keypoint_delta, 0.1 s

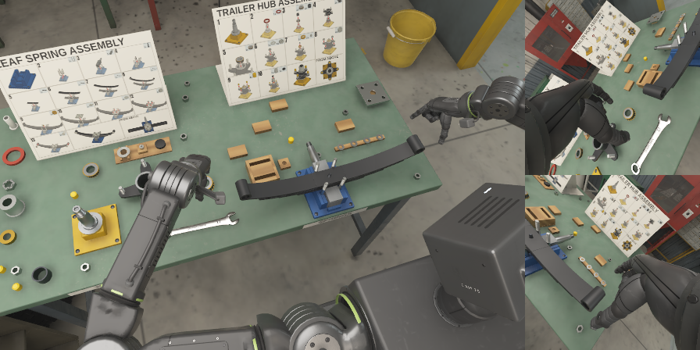R 450 780 576, -9 99 -14, -55 7 83, 60, tips 12 -10 103, 12 89 104, 5 36 62, -8 34 55, -18 33 50. L -109 755 392, 0 100 0, -14 0 -99, 38, tips 13 -5 104, 12 -74 105, 6 -37 62, -8 -34 55, -18 -33 50. Base. Camera 988, 3 88 48, 100 -3 0

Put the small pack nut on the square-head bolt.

R482506508550494518519505475t500501500i500500500m500500499r500500500l500500500 L500500500500500504499500495t500500500i501499500m500500499r500500499l500500500 B500500500
